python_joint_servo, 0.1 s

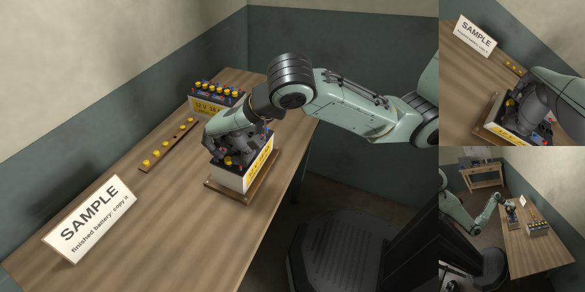R joints -41 -1 123 -24 -93 35, 460 244 103, 0 0 -100, 100 -2 0, 11, tips 22 34 128, 24 73 130, 8 54 77, -14 51 68. Torso joints 678. Base. Camera 239 571 539, 42 -58 -70, -85 -52 -9
arm.servo_j([-0.723, -0.013, 2.140, -0.418, -1.615, 0.616])
arm.gripper.move(0.011)
arm.move_thumb(0.022, 0.034, 0.128)
arm.move_index(0.024, 0.073, 0.130)
arm.move_middle(0.008, 0.054, 0.077)
arm.move_ring(-0.014, 0.051, 0.068)
torso.move(0.678)
base.move(0.000, 0.000, 0.000)

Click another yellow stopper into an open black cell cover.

arm.servo_j([-0.714, 0.018, 2.147, -0.415, -1.646, 0.594])
arm.gripper.move(0.015)
arm.move_thumb(0.022, 0.032, 0.128)
arm.move_index(0.023, 0.079, 0.130)
arm.move_middle(0.008, 0.053, 0.083)
arm.move_ring(-0.014, 0.050, 0.074)
